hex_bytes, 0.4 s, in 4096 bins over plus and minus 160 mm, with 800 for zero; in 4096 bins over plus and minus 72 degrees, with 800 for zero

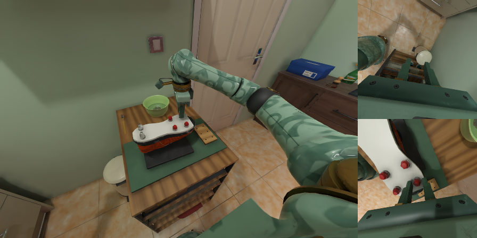R 9 343 414, -1 100 0, -15 0 99, 26. L -547 292 92, -11 99 9, -59 -14 79, 34. Base. Head -26 43. Camera 554, 0 68 74, 100 0 0

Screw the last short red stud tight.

8057FB8028077FF504FFF800800800800800800B18800800800800800
